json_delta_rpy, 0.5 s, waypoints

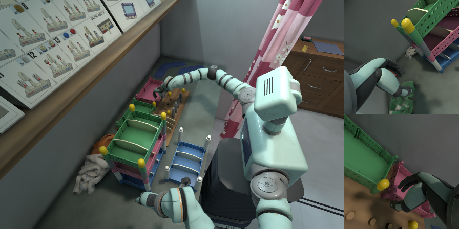R 621 -387 105, -2 -3 -100, 91 -42 0, 36, tips 14 14 104, 20 63 105, 5 63 105. L 471 329 302, 0 0 -100, -100 8 0, 38, tips 13 -14 105, 20 -64 105, 5 -65 105. Base. Camera 396 452 935, 9 -64 -76, -98 -18 3

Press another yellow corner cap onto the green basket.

{"right": {"position": {"x": -115.7, "y": -154.2, "z": -22.2}, "rotation": {"roll": 1.2, "pitch": -0.6, "yaw": 2.9}, "grip": 0.46, "thumb": {"thumb_x": -1.1, "thumb_y": -0.3, "thumb_z": 0.2}, "index": {"index_x": 0.0, "index_y": 0.1, "index_z": 0.0}, "middle": {"middle_x": 0.6, "middle_y": 0.4, "middle_z": 0.5}}, "left": {"position": {"x": -0.3, "y": -1.0, "z": 0.4}, "rotation": {"roll": 0.1, "pitch": 0.0, "yaw": 0.0}, "thumb": {"thumb_x": 0.1, "thumb_y": 0.3, "thumb_z": 0.0}, "index": {"index_x": 0.0, "index_y": 0.7, "index_z": 0.2}, "middle": {"middle_x": 0.0, "middle_y": 0.1, "middle_z": -0.1}}}
